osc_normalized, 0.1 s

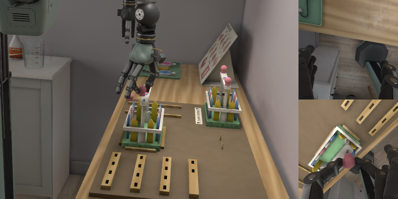R 478 -345 218, 0 0 -100, -77 -64 0, 18, tips 0 -18 144, 23 77 145, 0 18 146, -23 79 145. L 407 425 228, 0 0 -100, 0 -100 0, 126, tips 0 76 145, 23 -74 147, 0 -74 147, -23 -74 147. Base. Camera 451 -1675 631, 4 95 -32, 100 -2 7

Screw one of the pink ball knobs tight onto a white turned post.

[0.011, -0.007, -0.008, -0.007, 0.014, 0.001, 0.95, 0.000, 0.000, 0.000, 0.000, 0.000, 0.000, 0.000, 0.000, 0.000, 0.000, 0.000, 0.000, 0.000, 0.000, 0.000, 0.000, 0.000, 0.000, -1.00, 0.000, 0.000, 0.000, 0.000, 0.000, 0.000, 0.000, 0.000, 0.000, 0.000, 0.000, 0.000, 0.000, 0.000, 0.000]
